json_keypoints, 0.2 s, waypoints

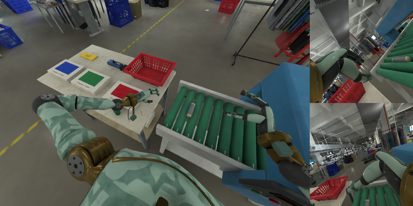R 414 -127 1139, 38 88 -29, 91 -30 29, 81, tips 13 -10 103, 18 89 104, 3 90 105. L 416 189 974, 55 -33 -77, -68 36 -64, 40, tips 13 -13 105, 18 -66 105, 3 -66 106. Camera 118 32 1436, 49 25 -84, 45 -89 0
{"right": {"points": [368.5, -232.1, 1174.1, 368.3, -112.0, 1124.1, 459.8, -141.7, 1153.4], "thumb": [12.6, -10.3, 103.3], "index": [17.8, 89.0, 104.3], "middle": [3.4, 89.6, 105.3]}, "left": {"points": [349.7, 228.4, 1065.7, 395.1, 199.4, 954.3, 436.1, 177.9, 992.9], "thumb": [12.7, -12.8, 104.8], "index": [17.9, -65.5, 105.4], "middle": [3.3, -65.8, 105.6]}}

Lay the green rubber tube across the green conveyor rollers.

{"right": {"points": [368.0, -231.8, 1174.2, 368.1, -111.7, 1124.2, 459.5, -141.6, 1153.6]}, "left": {"points": [334.8, 259.4, 1069.1, 375.9, 223.2, 958.2, 420.7, 208.6, 996.0], "thumb": [12.8, -12.1, 104.8], "index": [17.5, -65.7, 105.4], "middle": [3.3, -65.9, 105.5]}}
